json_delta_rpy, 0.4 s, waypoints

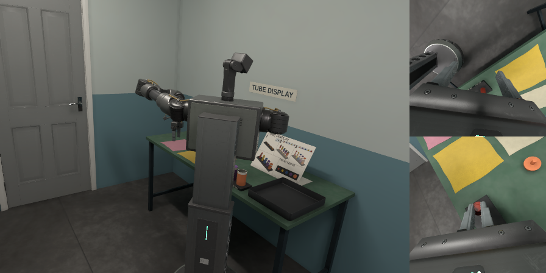R 520 156 930, 54 31 -79, 50 -87 0, 14. L 431 400 1032, 0 0 -100, 100 1 0, 88. Base. Camera -1347 -240 1636, 93 23 -30, 26 -96 7

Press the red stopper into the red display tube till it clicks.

{"right": {"position": {"x": 1.6, "y": 0.0, "z": -13.3}, "rotation": {"roll": -0.1, "pitch": 0.1, "yaw": 0.1}, "grip": 0.07}, "left": {"position": {"x": 0.2, "y": -0.1, "z": -0.3}}}
